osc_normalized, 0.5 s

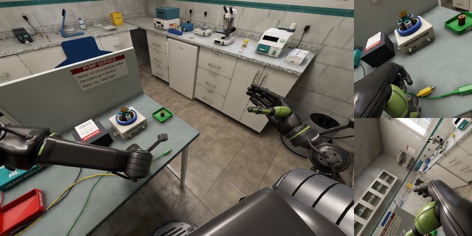R 297 -388 306, 73 66 17, 66 -75 3, 96, tips 15 -12 123, 21 106 124, 4 106 125, -13 107 122, -28 104 102. L 402 -24 30, 7 -18 -98, -93 -37 0, 14, tips 17 -26 107, 17 -67 108, 7 -43 74, -10 -40 66, -22 -39 59. Base. Camera 94 -36 555, 64 -30 -71, -42 -91 0

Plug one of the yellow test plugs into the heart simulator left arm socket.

[-0.002, -0.001, 0.000, 0.000, 0.000, 0.000, -1.00, 0.000, 0.000, 0.000, 0.000, 0.000, 0.000, 0.000, 0.000, 0.000, 0.000, 0.000, 0.000, 0.000, 0.000, 0.000, -0.001, -0.066, -0.217, -0.003, -0.007, -0.008, 0.70, 0.000, 0.000, 0.000, 0.000, 0.000, 0.000, 0.000, 0.000, 0.000, 0.000, 0.000, 0.000, 0.000, 0.000, 0.000, 0.000, 0.000, 0.000]
